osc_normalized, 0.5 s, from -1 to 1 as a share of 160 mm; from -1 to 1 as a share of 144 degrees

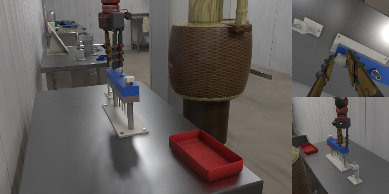R 510 174 190, 0 0 -100, -49 87 0, 32. Camera 689 1181 389, -27 -91 -32, -96 30 -2

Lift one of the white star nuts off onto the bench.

[-0.001, 0.001, 0.000, 0.000, 0.001, 0.403, 0.67]
